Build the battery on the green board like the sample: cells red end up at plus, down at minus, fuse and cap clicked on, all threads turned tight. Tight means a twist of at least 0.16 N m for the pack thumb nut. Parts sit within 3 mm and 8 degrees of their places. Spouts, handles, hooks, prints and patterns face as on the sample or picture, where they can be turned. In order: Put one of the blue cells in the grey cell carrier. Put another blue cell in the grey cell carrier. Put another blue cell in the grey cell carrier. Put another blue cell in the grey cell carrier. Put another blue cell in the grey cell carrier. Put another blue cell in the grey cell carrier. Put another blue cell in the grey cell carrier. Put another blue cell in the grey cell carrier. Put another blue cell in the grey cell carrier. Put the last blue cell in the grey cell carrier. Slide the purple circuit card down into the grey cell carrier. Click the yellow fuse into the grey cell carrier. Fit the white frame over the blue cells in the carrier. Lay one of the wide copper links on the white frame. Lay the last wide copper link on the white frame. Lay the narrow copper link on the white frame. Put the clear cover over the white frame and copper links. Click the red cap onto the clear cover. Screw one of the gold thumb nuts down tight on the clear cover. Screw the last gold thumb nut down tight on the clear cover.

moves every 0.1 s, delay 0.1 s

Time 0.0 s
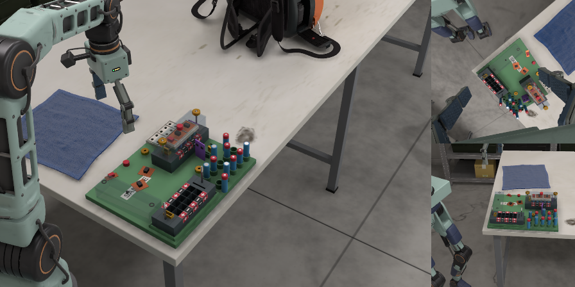C541 R441718520499600500446499584138e417629438

hold
B505501500
B517503500
B529506500
B533507500
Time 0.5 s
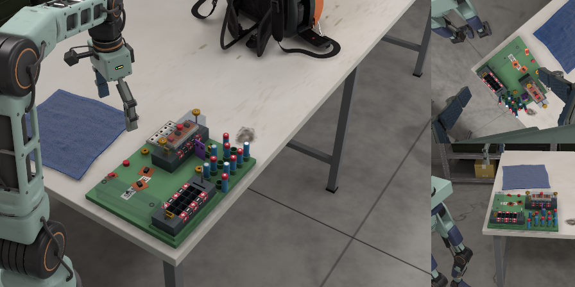C541 R444717523500600501446499584138e419629440

B525505500
hold
hold
hold
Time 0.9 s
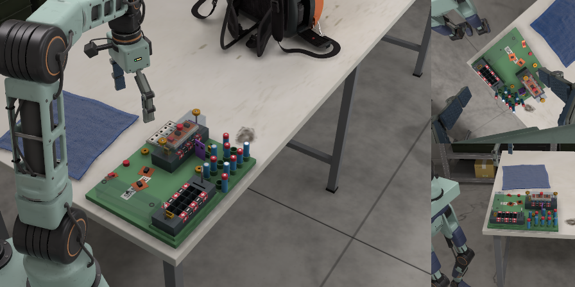C541 R451718530499600500446500584138e427629448

hold
hold
hold
R510506504500499500460
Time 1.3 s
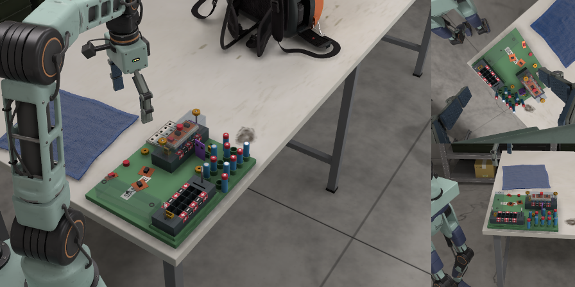C541 R450718529499600500446499584138e426629447

R521514509500498499460
R532522514500498499460
R537527516500498500460
R539532517500497500460
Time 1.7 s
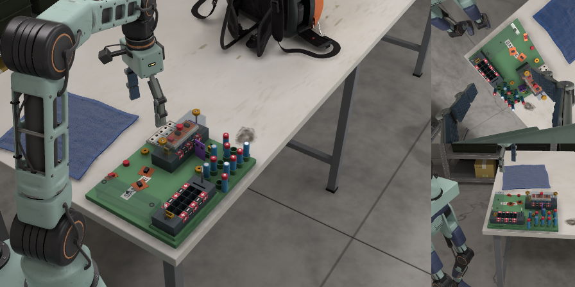C541 R460724534500600500444500583111e429630453

R540534517500496500460
R540535516500497499460
R540536517501497499460
R539536517501497499468
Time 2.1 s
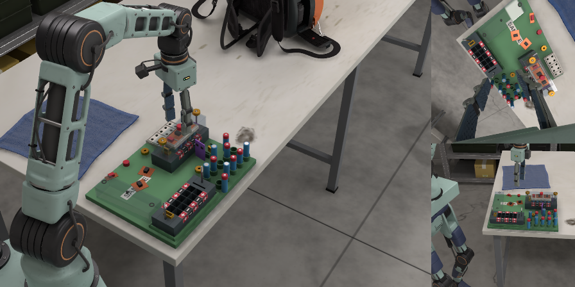C541 R478740541500600499440501580053e439637468

R539535517501497499500
R540535517501497500500
R539534517501496500500
R539532517500496499500
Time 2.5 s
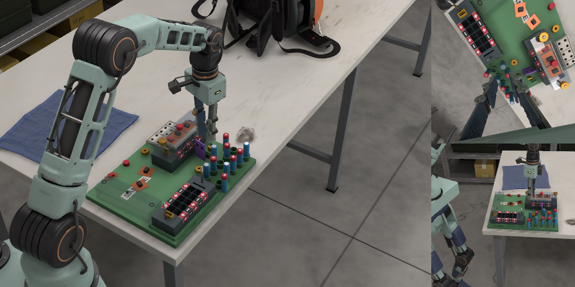C541 R495755548499600500436500577028e450647480

R537528517500497499500
R533520514501498499500
R525512511501498499500
R513505506
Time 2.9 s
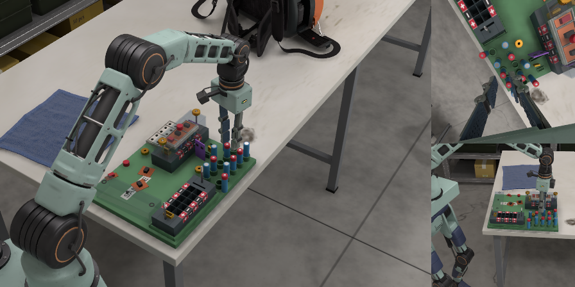C541 R511766555499600499433500574028e462661490

R504503502
hold
R500500500
hold
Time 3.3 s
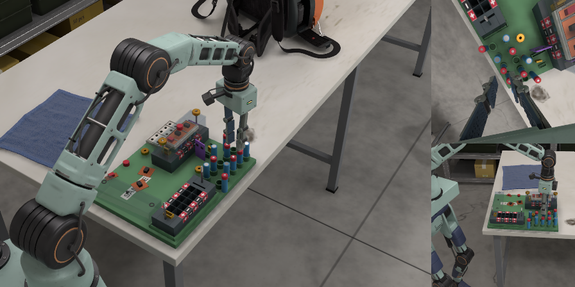C541 R513767555500600500433500574028e464664491

hold
R499509500
R499518501
R499523501
R499522500
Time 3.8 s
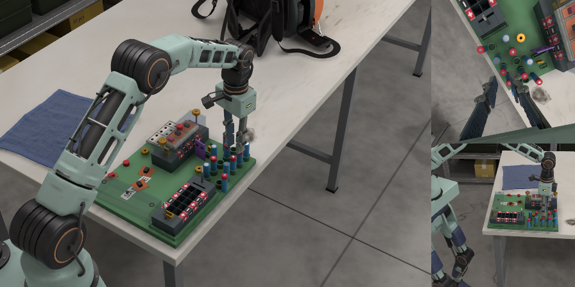C541 R513771556500600500433500574028e464666492

R499518500
R500514500
R500511500
R500508500
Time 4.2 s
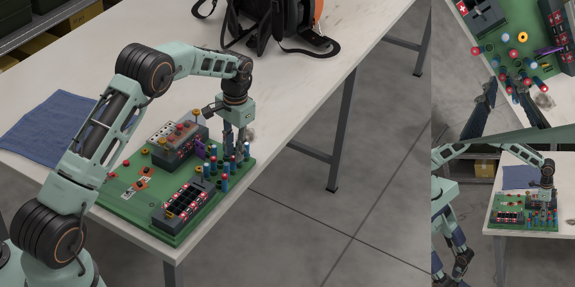C541 R512779556500600500433500574028e465669494

hold
hold
R500500500501500500485
hold
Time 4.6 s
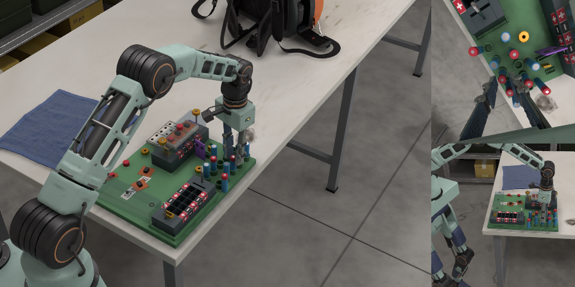C541 R512781556500600500433500574028e466670494

hold
hold
hold
hold
R500488500500500500495
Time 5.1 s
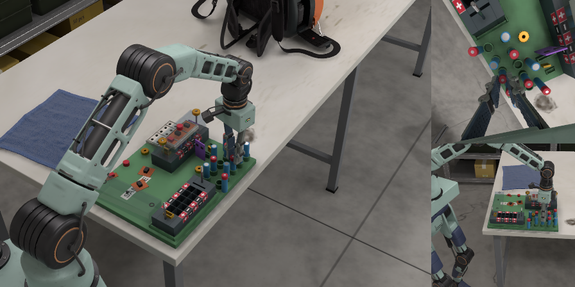C541 R512781556500600500433500574017e466669494

R500476500
R500469500
R500469499
R499471497
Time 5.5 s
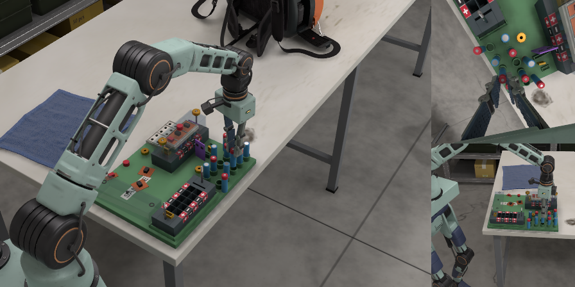C541 R512773556500600501433500574016e464666492

R497476493499499500500
R490484481499498500500
R483492469500497500500
R476499460500497501500
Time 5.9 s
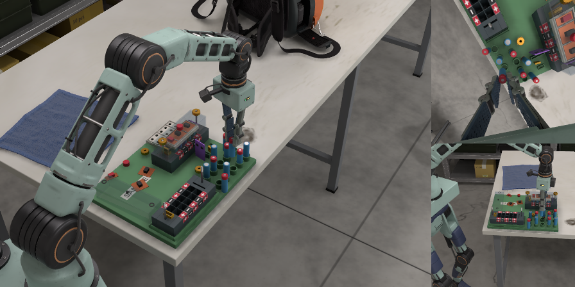C541 R510762552500600500432500573016e461658487

R473503457499497501500
R471505457499496501500
R469506458499496500500
R467507460499496500500
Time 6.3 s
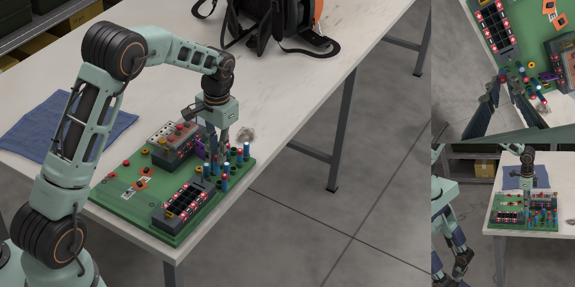C541 R499763534500600501428500569016e454645475

R466508461499496501500
R465507462499496501500
R465507464500496501500
R473506474
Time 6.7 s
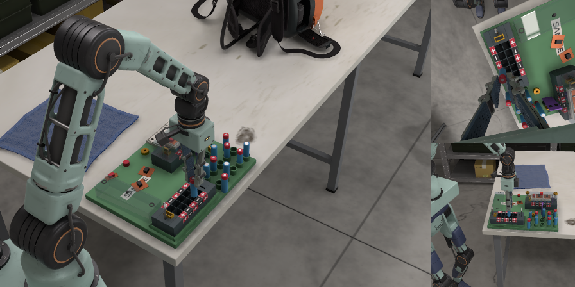C541 R484766517501600500424500565016e446637464

R483506484499498501500
R493503494
R498501499
hold
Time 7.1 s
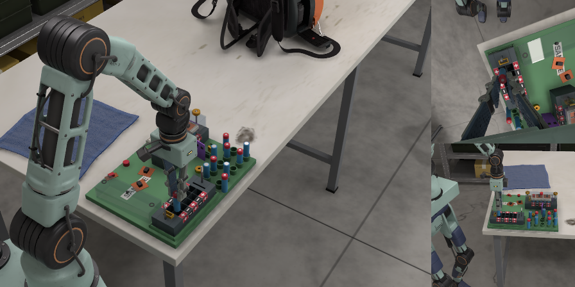C541 R475769509500600500422500562016e442634459

hold
R500503500
R501508500
R501517500
